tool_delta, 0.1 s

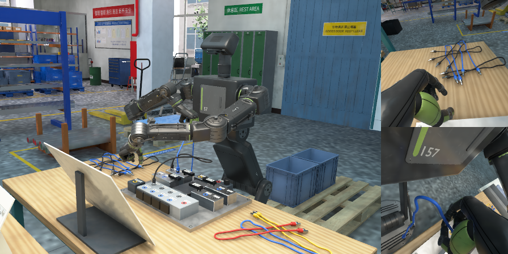R 9 397 1614, 1 100 2, 97 -1 -25, 0, tips 17 38 106, 20 48 107, 6 45 63, -10 43 56, -22 42 51. L -221 493 1447, 25 87 42, 86 0 -51, 15, tips 15 -26 124, 15 -69 126, 6 -43 74, -10 -40 66, -22 -38 59. Base. Camera 612, 1 23 97, 100 -3 0

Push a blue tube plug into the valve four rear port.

R503499495500503500500t502505497i501494496m500499501r500500500l501500500 L500500500t500500500i500501500m500500500r500500500l500500499 B500500500
